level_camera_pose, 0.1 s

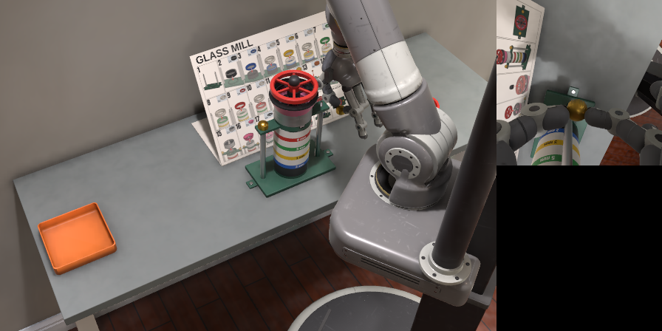R 220 1091 1219, 4 100 -5, 67 -6 -74, 16, tips 0 -23 158, 30 94 176, 0 16 160, -30 96 176. Base. Camera 1235, -1 73 68, 100 2 0
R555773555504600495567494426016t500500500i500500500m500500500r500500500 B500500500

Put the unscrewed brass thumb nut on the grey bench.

R559787557505600495568493427001t500505497m500492496
